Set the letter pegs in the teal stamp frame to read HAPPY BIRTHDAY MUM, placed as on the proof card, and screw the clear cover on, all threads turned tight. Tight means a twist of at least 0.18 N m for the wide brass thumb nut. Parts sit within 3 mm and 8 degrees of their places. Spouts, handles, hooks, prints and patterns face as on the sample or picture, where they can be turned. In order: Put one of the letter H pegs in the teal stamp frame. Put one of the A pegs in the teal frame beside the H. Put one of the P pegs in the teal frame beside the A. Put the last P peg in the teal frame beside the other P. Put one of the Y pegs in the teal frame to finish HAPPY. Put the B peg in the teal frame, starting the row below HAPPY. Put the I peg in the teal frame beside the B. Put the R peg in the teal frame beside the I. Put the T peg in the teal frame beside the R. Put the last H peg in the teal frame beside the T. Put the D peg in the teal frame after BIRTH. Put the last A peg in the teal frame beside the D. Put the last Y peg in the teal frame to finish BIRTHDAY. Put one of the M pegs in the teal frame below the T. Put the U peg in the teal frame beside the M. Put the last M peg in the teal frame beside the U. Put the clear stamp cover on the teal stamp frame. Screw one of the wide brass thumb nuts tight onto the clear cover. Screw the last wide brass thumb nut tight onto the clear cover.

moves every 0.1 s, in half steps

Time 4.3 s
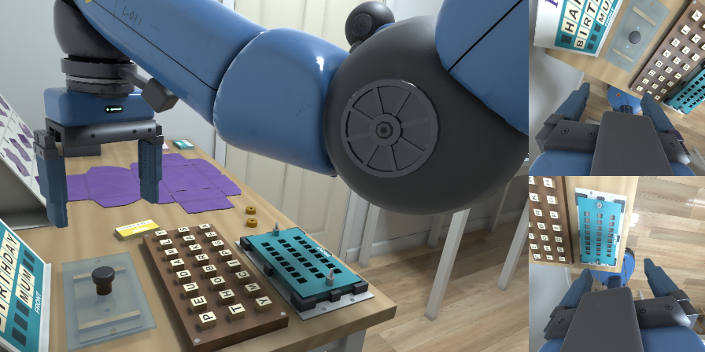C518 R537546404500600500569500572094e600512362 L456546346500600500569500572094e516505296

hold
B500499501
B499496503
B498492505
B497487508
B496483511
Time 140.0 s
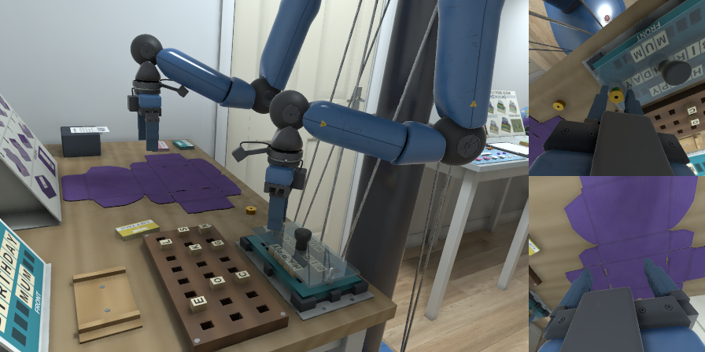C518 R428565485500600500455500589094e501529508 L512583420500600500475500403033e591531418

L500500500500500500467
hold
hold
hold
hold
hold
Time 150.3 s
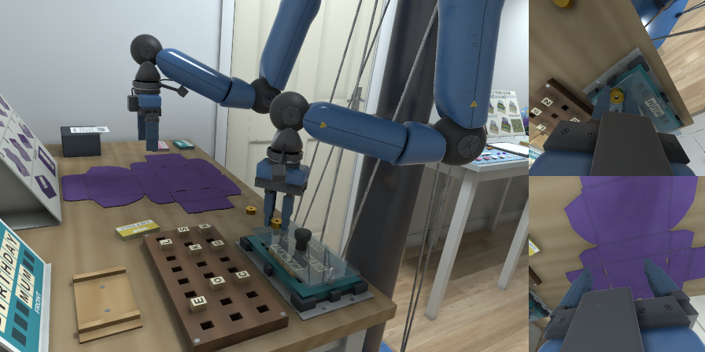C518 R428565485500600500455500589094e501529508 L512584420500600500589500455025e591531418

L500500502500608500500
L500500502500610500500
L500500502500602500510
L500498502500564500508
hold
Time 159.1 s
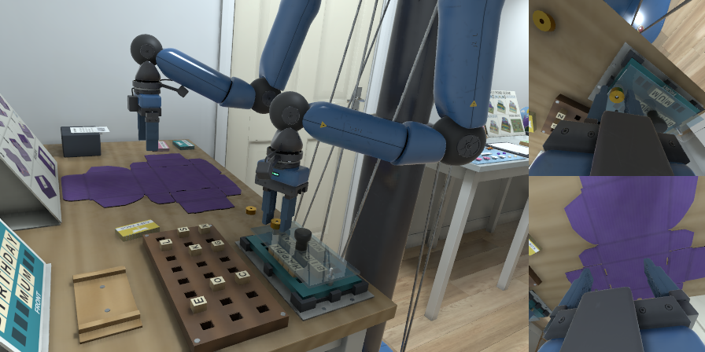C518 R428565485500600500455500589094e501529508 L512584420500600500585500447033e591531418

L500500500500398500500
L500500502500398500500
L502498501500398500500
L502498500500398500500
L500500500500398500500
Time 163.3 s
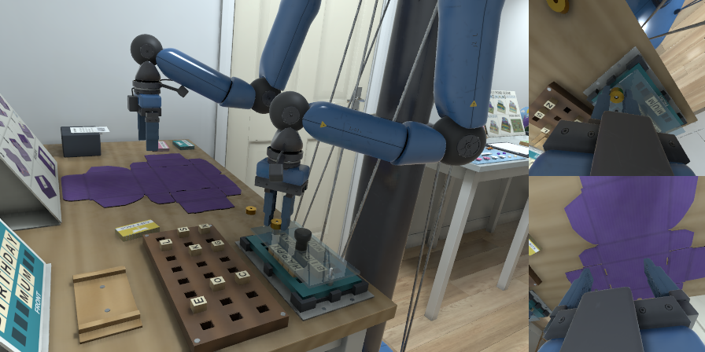C518 R428565485500600500455500589094e501529508 L512584420500600500587500451026e591531418

L500500500500604500500
L500500500500602500500
L500500500500596500510
L500500500500560500507
L500500500500522500500
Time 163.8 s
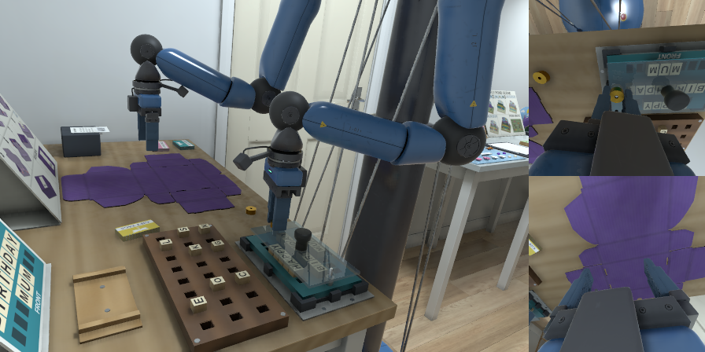C518 R428565485500600500455500589094e501529508 L512584420500600500523500403025e591531418

hold
hold
hold
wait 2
L500476500
L500452502500500500509
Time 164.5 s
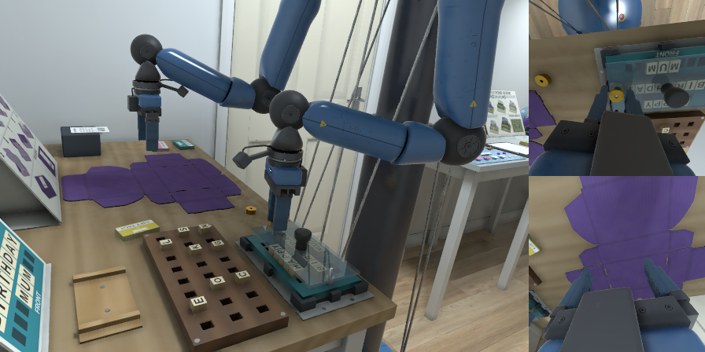C518 R428565485500600500455500589094e501529508 L512583420500600500520500402033e591531418

L495446515500504500500
L489454531500510500500
L479478558500518500500
L472502583500526500500
L467512596500532500500
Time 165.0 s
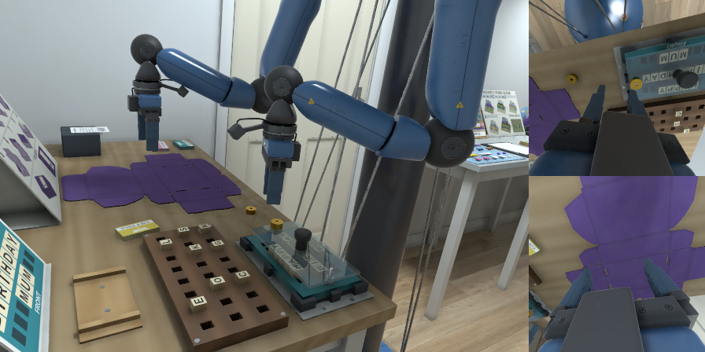C518 R428565485500600500455500589094e501529508 L508574432500600499507499400042e584532416

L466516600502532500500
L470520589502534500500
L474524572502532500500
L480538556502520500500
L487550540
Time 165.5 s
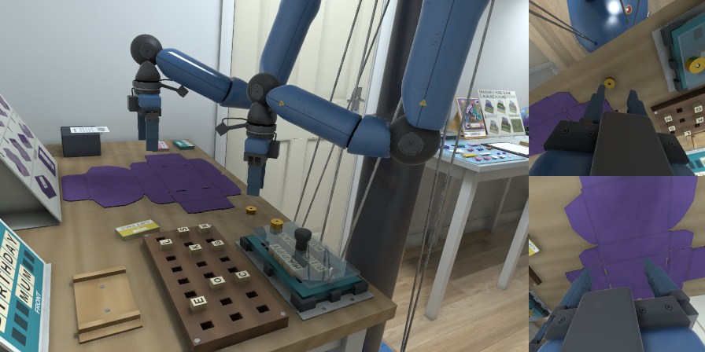C518 R428565485500600500455500589094e501529508 L500580454500600500479500402042e571533419

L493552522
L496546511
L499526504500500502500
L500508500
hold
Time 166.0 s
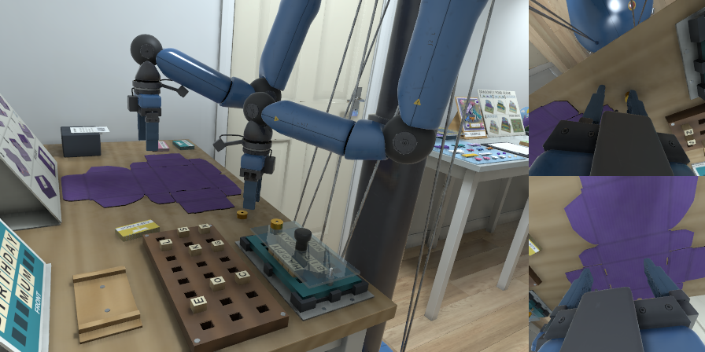C518 R428565485500600500455500589094e501529508 L499590457500600500479500402042e569533420

hold
hold
L491484490
L484474477
L481494474
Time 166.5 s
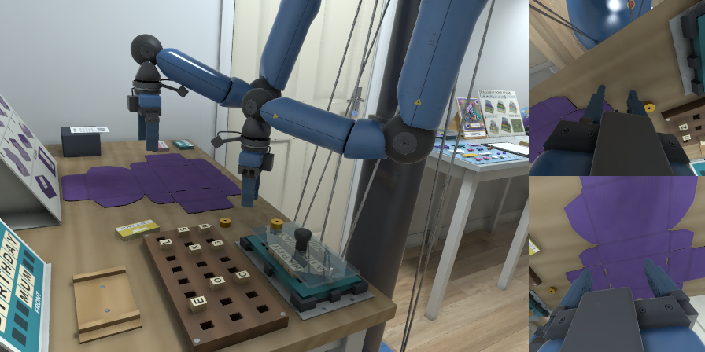C518 R428565485500600500455500589094e501529508 L497587455500600500479500402042e569532420

L484518477
L491518488
hold
L500500500
hold
hold
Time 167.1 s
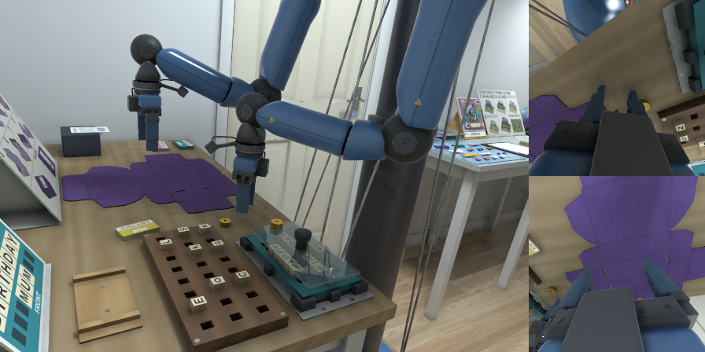C518 R428565485500600500455500589094e501529508 L495590452500600500479500402042e568532420

L497480497
L492462492500498500500
L489466488500490500500
L490480486500480500500
L493490487500470500500
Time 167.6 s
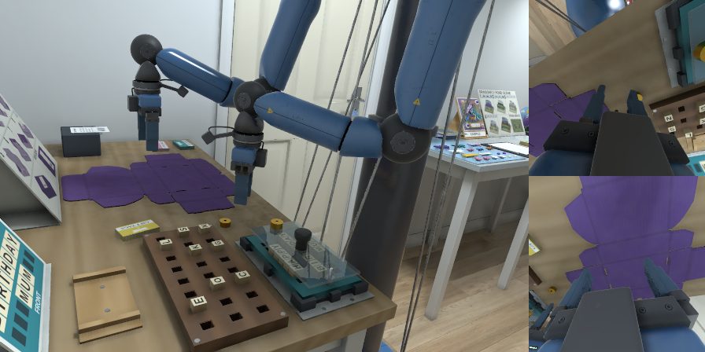C518 R428565485500600500455500589094e501529508 L493583449500600500487500401042e567532421

L493494489500464500500
L491496490500462500500
L491496488500462500500
L490498486500464500500
L488500484500464500500
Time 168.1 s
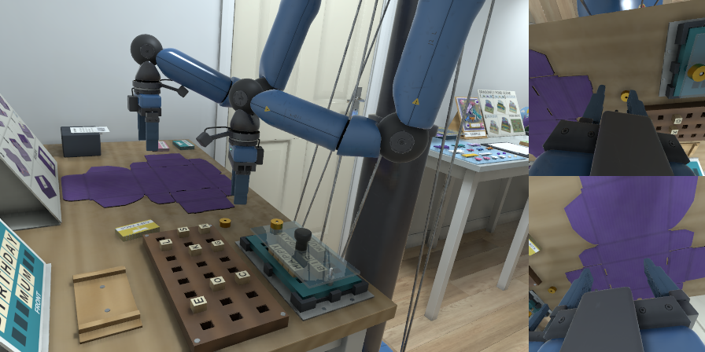C518 R428565485500600500455500589094e501529508 L490582446500600500522500402042e566532421

L486500485500462500500
L488500484500462500500
L489500486500464500500
L491502488500464500500
L491502490500462500500
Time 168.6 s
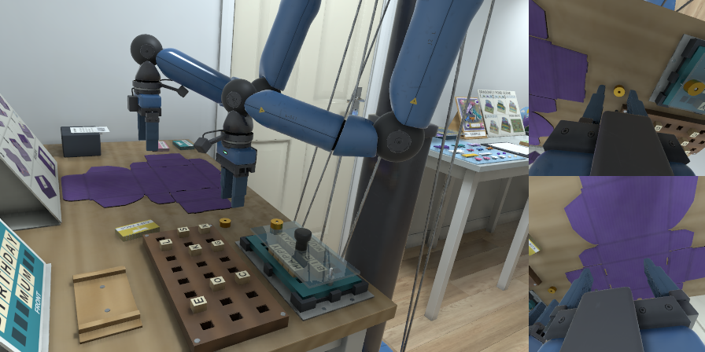C518 R428565485500600500455500589094e501529508 L487583442500600500555500416042e564532421

L493504489500464500500
L491508488500470500500
L491516488500476500500
L491528488
L493536489498496500500
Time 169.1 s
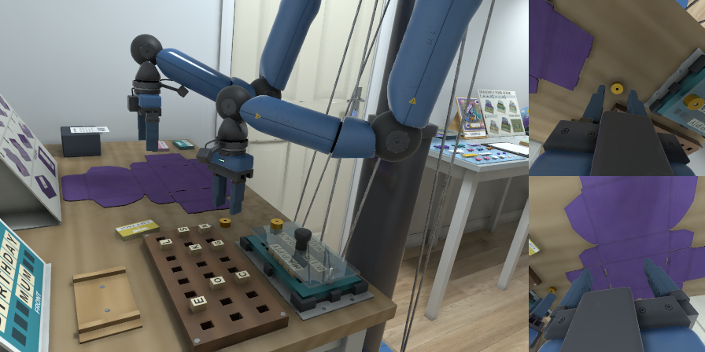C518 R428565485500600500455500589094e501529508 L485585439500600500574500433042e563532421

L497524495
L500506498500500500500
hold
hold
L500500502
hold
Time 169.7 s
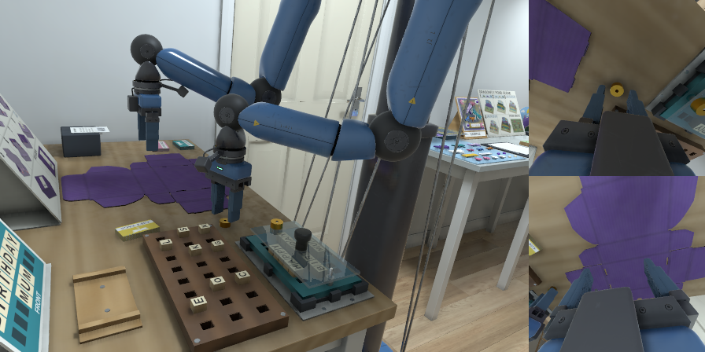C518 R428565485500600500455500589094e501529508 L484590438500600500574500433042e562532421

hold
hold
L500508500
L500518500
L500522500
L500518500
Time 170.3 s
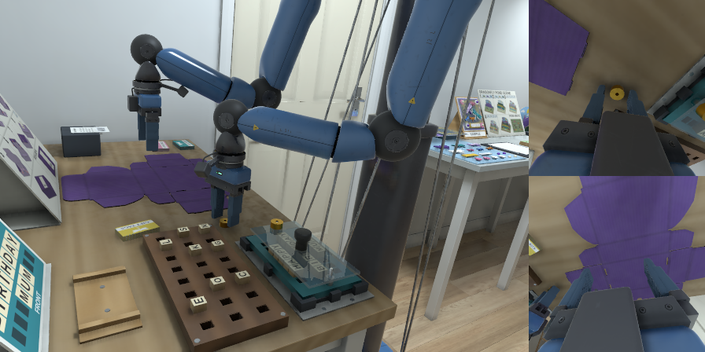C518 R428565485500600500455500589094e501529508 L484593438500600500574500433042e562532421

L500510500
hold
hold
L502500500500500500460
L502500500500500500460
L500500500500500500460
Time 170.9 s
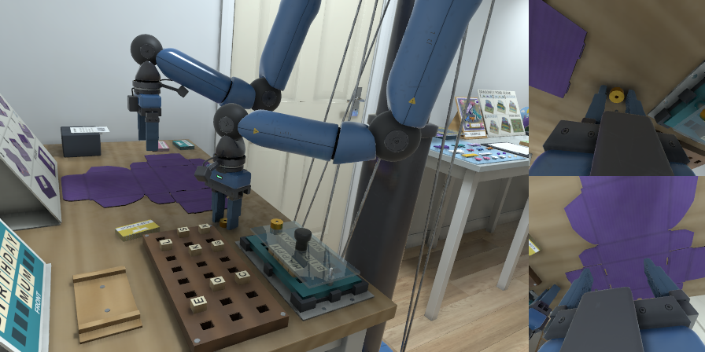C518 R428565485500600500455500589094e501529508 L484594438500600500574500433037e562532421

L500498500500500500463
hold
L500500500
hold
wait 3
L500476500
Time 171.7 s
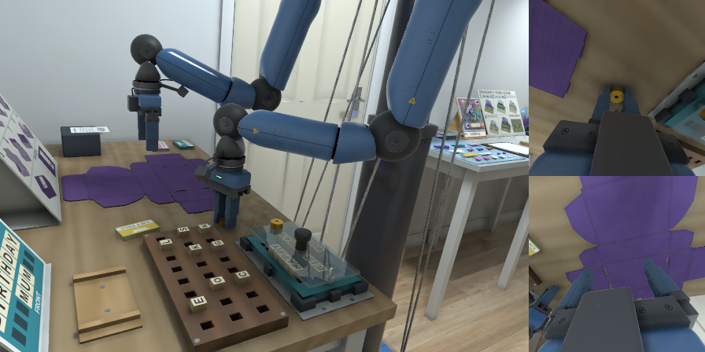C518 R428565485500600500455500589094e501529508 L484594438500600500574500433025e562532421

L500450500
L503434493
L505430485500498500500
L506448480500488500500
L505472478500476498500
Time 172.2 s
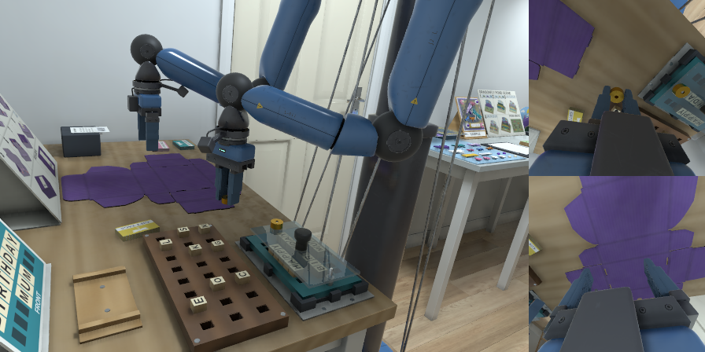C518 R428565485500600500455500589094e501529508 L485579435499600500577501436025e563532420

L505486478500466498500
L505488478500464500500
L506492474500462500500
L506494472500462500500
L507494470500464500500
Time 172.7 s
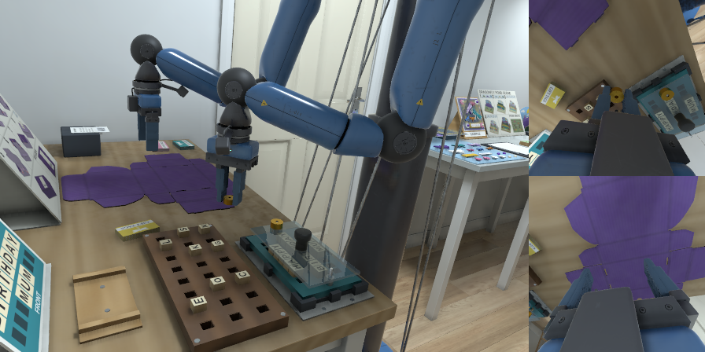C518 R428565485500600500455500589094e501529508 L487576428500600500595500469025e564532419

L507496470500464500500
L507496470500462500500
L509496469498462500500
L512498471498464500500
L512498471500464500500
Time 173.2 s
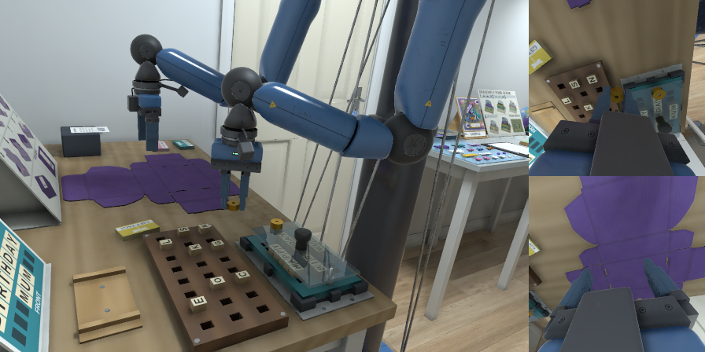C518 R428565485500600500455500589094e501529508 L489575420500600500600500501025e567532419

L510496471500462500500
L512496471500462500500
L512496473500464500500
L514496474500464498500
L514496474500464498500
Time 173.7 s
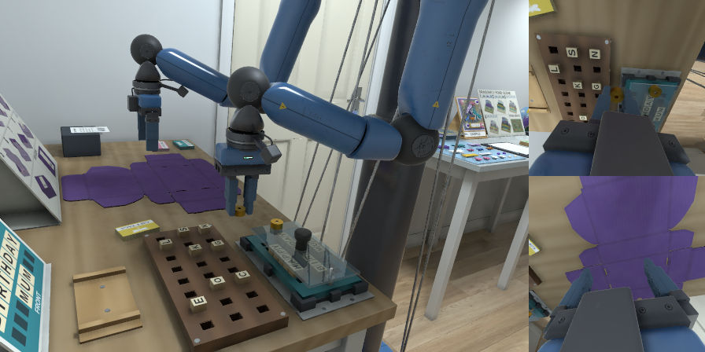C518 R428565485500600500455500589094e501529508 L493574411500600500592500539025e570533418

L514496474500462500500
L514496474500462500500
L516496474498464500500
L517496475498464500500
L517496475500462500500
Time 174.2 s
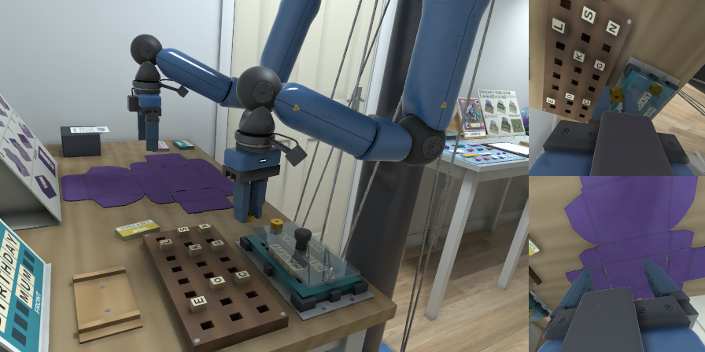C518 R428565485500600500455500589094e501529508 L497573404500600500572500569025e573533419

L517496475500462500500
L519498477500464500500
L519498477500464500500
L520496479500464500500
L520496479500462500500
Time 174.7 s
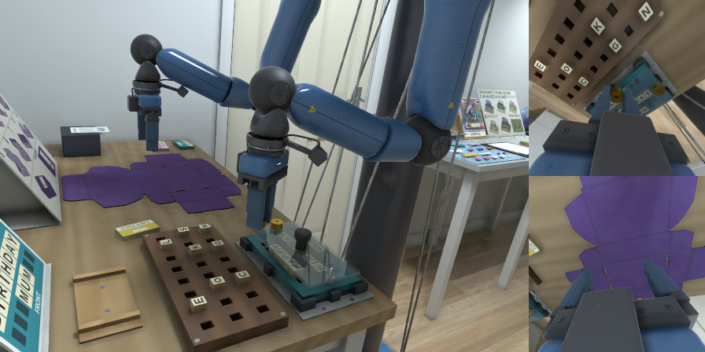C518 R428565485500600500455500589094e501529508 L502573398500600500543500590025e576533420

L522496478500462500500
L522496480500464498500
L522496480500464498500
L522496480500462500500
L524496480500462500500
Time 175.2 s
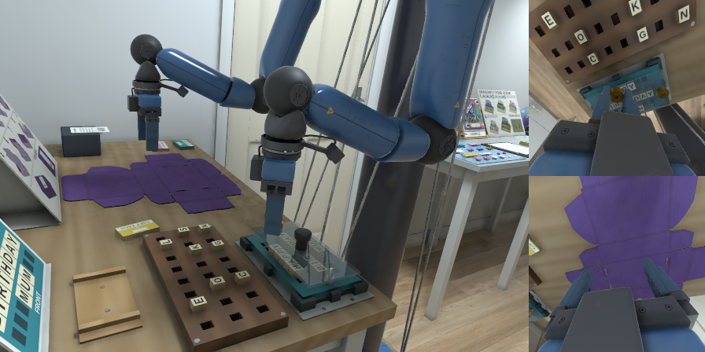C518 R428565485500600500455500589094e501529508 L507572393500600500512500599025e580532421

L524496482500464500500
L524498482498464500500
L526498481498462500500
L527496483500462500500
L527496485500464500500
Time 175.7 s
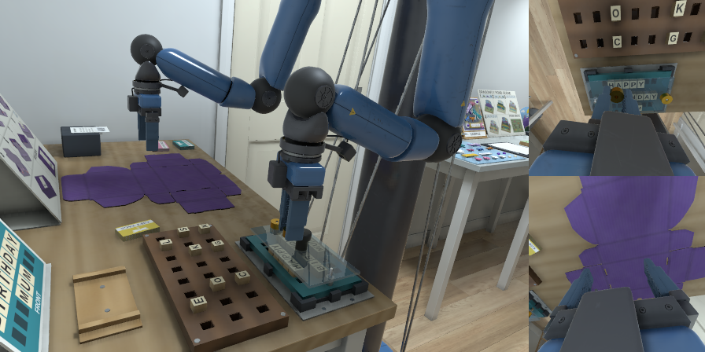C518 R428565485500600500455500589094e501529508 L515571388500600500476500597025e583532424

L527496485500464500500
L527496485500464500500
L529496485500462498500
L529496485500462498500
L530496487500464500500
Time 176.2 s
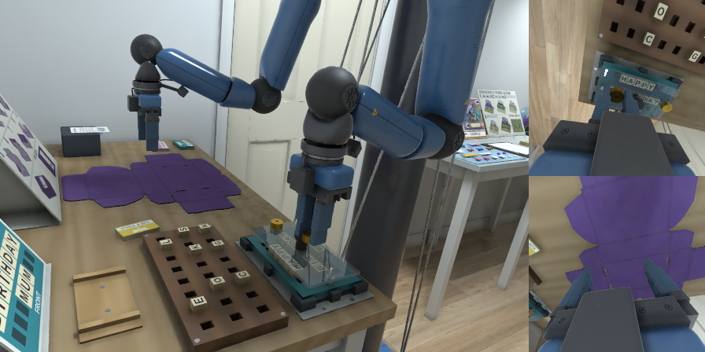C518 R428565485500600500455500589094e501529508 L523570383500600500440500580025e586531428

L530498487500464500500
L530498487500462500500
L526496488500462500500
L522500491500466500500
L519510492500476500500
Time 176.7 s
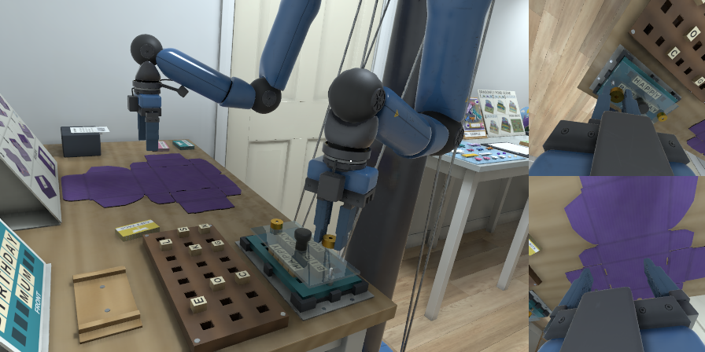C518 R428565485500600500455500589094e501529508 L530570380500600500417500556025e588530432

L515518492500488500500
L509512496
hold
hold
hold
L500500500
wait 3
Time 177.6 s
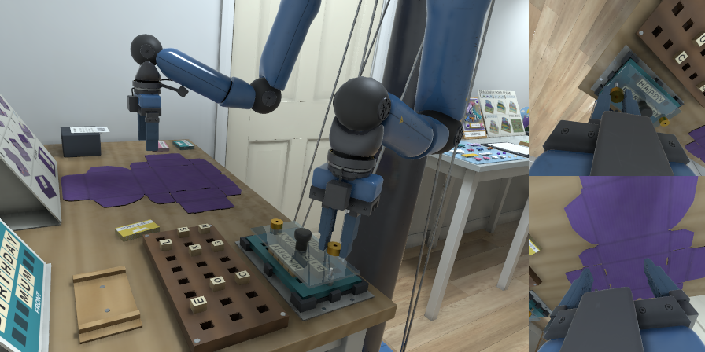C518 R428565485500600500455500589094e501529508 L532572379500600500415500553025e588530434

L501512506
L505524511
L504530509
L501532504
L500526500
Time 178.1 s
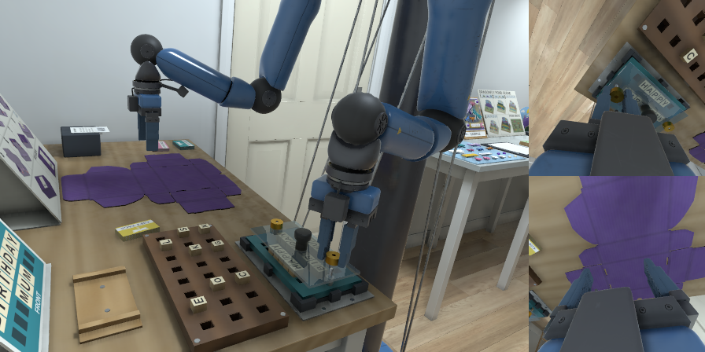C518 R428565485500600500455500589094e501529508 L533579381500600500415500553025e590529435

L502520500
L500516500
L500512500
L500506500
hold
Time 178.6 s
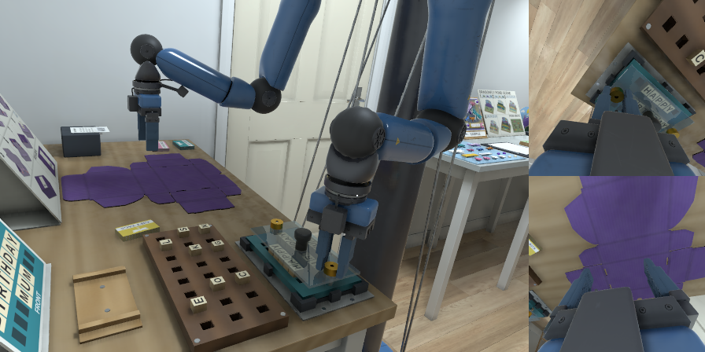C518 R428565485500600500455500589094e501529508 L533583381500600500415500553025e591529435

hold
L500500500500542500500
L500500500500586500500
L500500500500602500500
L500500500498604500500
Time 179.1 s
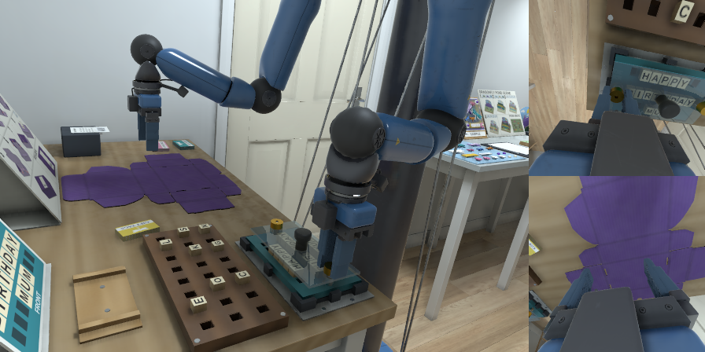C518 R428565485500600500455500589094e501529508 L533583381500600500462500592025e591529435

L500500500498604500500
L500500502500604498500
L500500502500604498500
L500500502500604500500
L500500502500604500500
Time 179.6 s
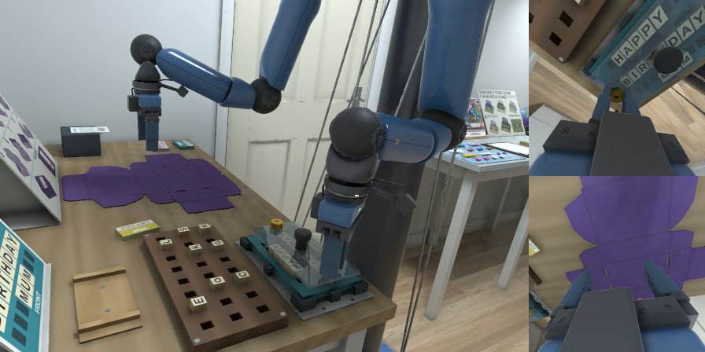C518 R428565485500600500455500589094e501529508 L533583381500600500556500583024e591529435

L500500502500604500500
L500500502500604500500
L500500502500604500500
L500500502500604500500
L500500502500604500500
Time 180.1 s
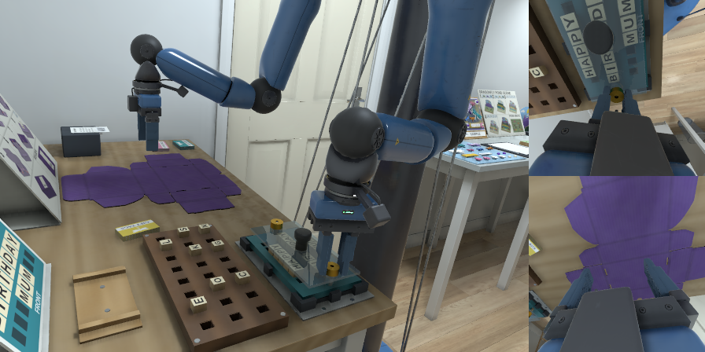C518 R428565485500600500455500589094e501529508 L533583381500600500600500498024e591529435

L500500502500604500500
L500500502500596500510
L500500502500560500508
L500500502500522500500
hold
